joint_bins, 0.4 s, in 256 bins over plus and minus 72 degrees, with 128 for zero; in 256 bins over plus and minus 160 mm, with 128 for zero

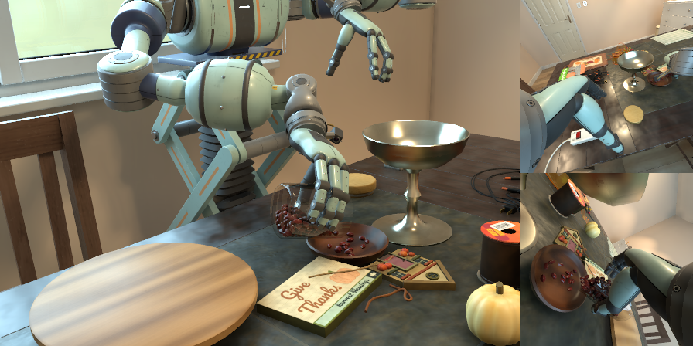R joints 65 42 -74 82 12 -77 55, 699 -383 68, 12 -52 -85, 93 -23 28, 66, tips 18 5 124, 22 86 125, 4 87 126, -13 89 122. L joints 92 28 -84 123 55 -84 108, 484 -24 216, 3 -35 -94, -100 -9 0, 96, tips 15 12 123, 21 -101 126, 4 -106 125, -13 -107 122. Torso joints 325. Camera 1209 -925 385, -72 62 -31, 67 74 -5

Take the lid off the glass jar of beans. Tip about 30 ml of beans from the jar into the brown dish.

128 127 128 128 128 127 127 137 128 128 128 128 128 128 128 128 128 128 128 128 128 128 128 128 128 128 128 255 128 128 128 128 128 128 128 128 128 128 128 128 128
